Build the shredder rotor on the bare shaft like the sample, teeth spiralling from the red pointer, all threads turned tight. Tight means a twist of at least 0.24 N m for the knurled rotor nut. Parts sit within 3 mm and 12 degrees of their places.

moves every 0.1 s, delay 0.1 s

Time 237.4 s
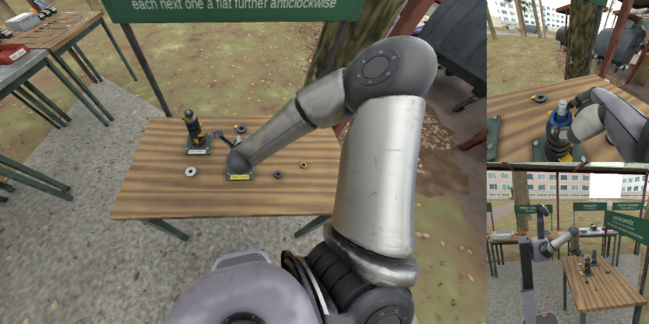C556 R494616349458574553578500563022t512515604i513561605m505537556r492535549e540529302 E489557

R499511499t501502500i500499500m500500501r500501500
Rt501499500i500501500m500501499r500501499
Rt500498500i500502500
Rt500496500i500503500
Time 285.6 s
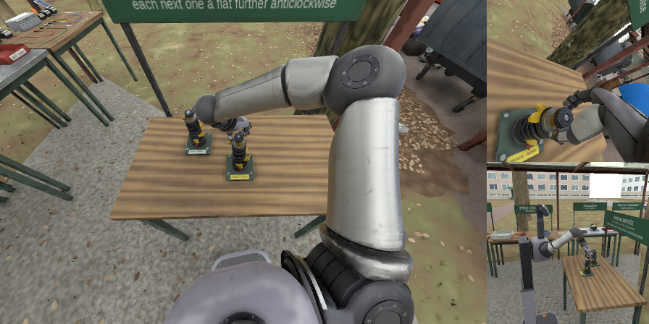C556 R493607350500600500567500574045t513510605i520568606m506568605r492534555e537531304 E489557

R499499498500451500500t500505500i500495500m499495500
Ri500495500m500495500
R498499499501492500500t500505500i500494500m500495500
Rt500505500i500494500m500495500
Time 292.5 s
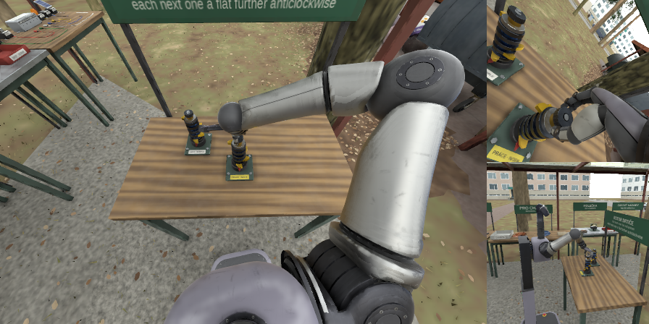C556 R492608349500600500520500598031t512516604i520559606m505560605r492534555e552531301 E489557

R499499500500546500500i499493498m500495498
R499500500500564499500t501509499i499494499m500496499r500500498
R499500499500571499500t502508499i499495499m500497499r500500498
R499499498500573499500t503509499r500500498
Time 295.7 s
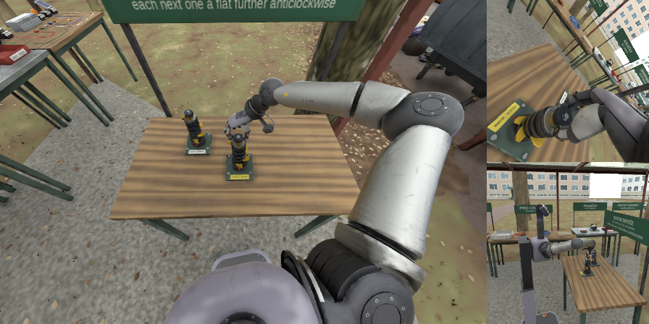C556 R492608350502600501401502490034t513515605i521561606m505561605r492536546e565550306 E489557

R499499498499426501500t500496499i500507499m500506500r500499503
R499499497499426501500r500499504
R499499497500426500500t500499500r500499504
R499499498500426500500i499501500r500499505
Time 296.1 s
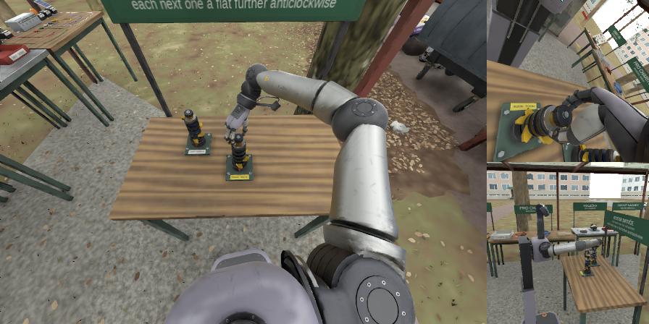C556 R492608349500600500446500416044t513511604i521568605m505567605r492535549e545557314 E489557

R499499498500427500500r500499504
R499498498500427499500r500499504e449492498
R500498499500427499500e460479492
R500497499501426499500e469465488
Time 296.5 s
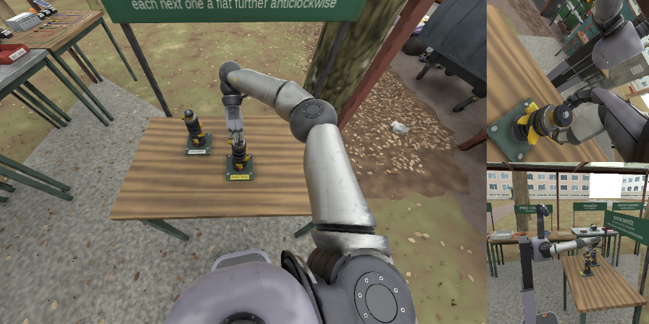C556 R492608349498600500520500402044t513510605i520568605m505567605r492534554e531558315 E489557

R500498499501426499500e480458484
R501499499500427499500
R502499499500427499500e507462485
R501499500500427499500
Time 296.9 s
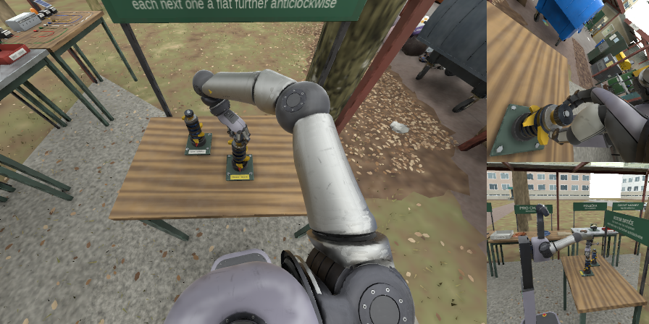C556 R492608349500600500593500464044t513511605i520568605m505567605r492534555e524542309 E489557

R501499499500427500500
R500499499500427500500
R499499498500427500500
R499499498500427500500
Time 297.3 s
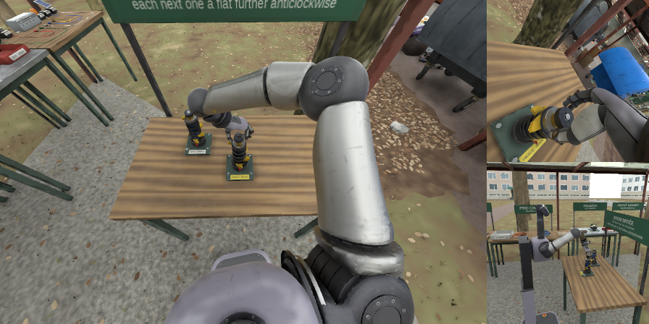C556 R493608350500600500587500550044t513511605i520568605m505567605r492534555e535532305 E489557

R499499498500427500500t500501500i500499500
R499499498500442499500t500505500i500495500m500495500
R499499498500466499500
Rt500505500i500495500m500495500
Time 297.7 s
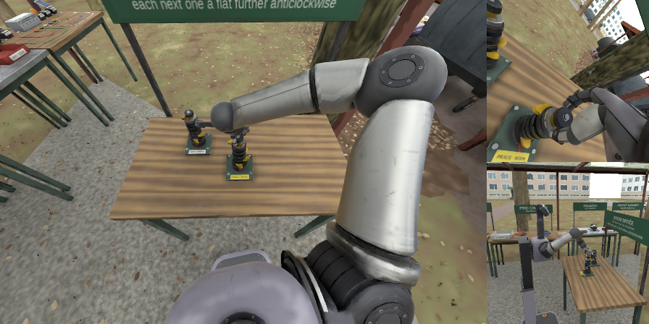C556 R493608350500600500531500595042t513512605i520566605m505566605r492534555e549530302 E489557

R497499499500497500500t500505499i500496500m500495500
Ri500496500m500496500
Rt500499500i500496500m500501500
Ri500496500m500501500
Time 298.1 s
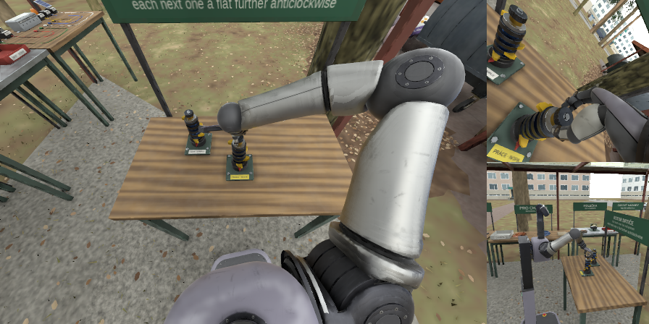C556 R492608349500600500519500598032t513516604i520560605m505561605r492534555e552531301 E489557

Rt500504500i500499500m500498500
R499500499t501509499i500498499m500495499r500500498
Rt500506499i500499499m500496499
R500500500500515500500t500506499i500498499r500500497
R500500500500539500500i500497500
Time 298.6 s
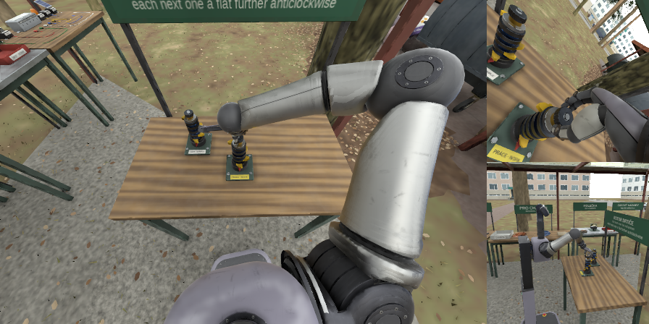C556 R492608349500600500520500598030t513517604i520560605m505560605r492534553e550531302 E489557

R499499500500560500500t500507499m500496499r500500498
R499499499500570500500t501508499r500500498
R499500499500573500500t502507499r500500498
R499500499500573499500t503508499i499497499r500500498
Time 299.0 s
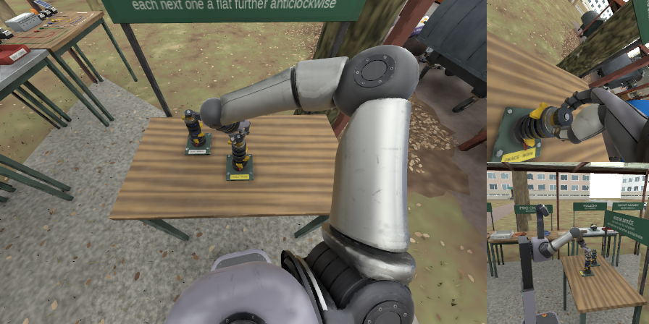C556 R493608350499600499578501562030t511517604i520559605m505560605r492534551e534533305 E489557

R499500498500573499500t503509498i499496499m500495498r500501498
R498499498500573499500t503510498
R498499498500573500500m500494498r500501498
R498499499500572500500i499495499
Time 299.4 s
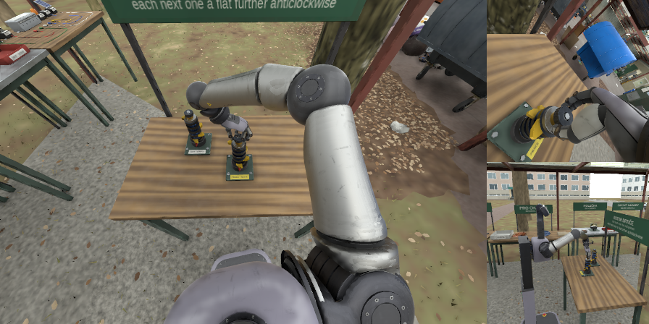C556 R493608349500600500598500478030t513518604i520560605m505561605r492535549e523542309 E489557

R499499499500572500500t501508499r500501499
R498499499500573500500
R498500499500573500500
R498500499500573500500e537510507
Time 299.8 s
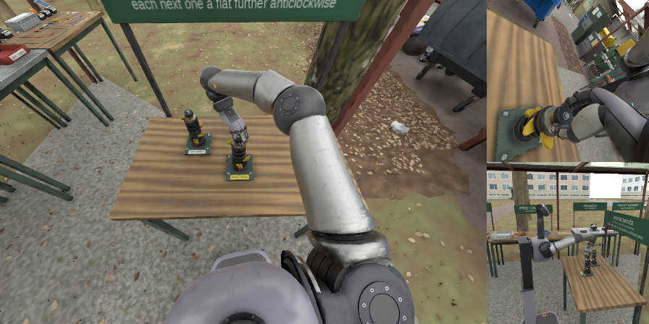C556 R492608349500600500545500411030t514518604i520560605m506561605r492536547e524551312 E489557

R498500499500573500500e555509505
R498500499500574500500e569512502
R498499500500574500500e575509494
R498499500500574501500
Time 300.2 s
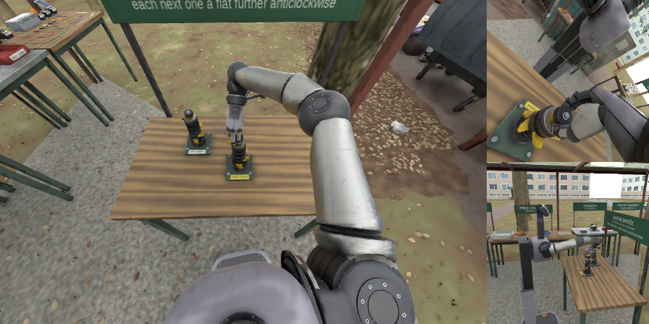C556 R492608349501600500460501408030t514517605i520560605m506560605r492536547e545554313 E489557

R498499500501574501500
R498499500501574501500
R498499500500573501500t499509498m499495499
R498499500500570501500
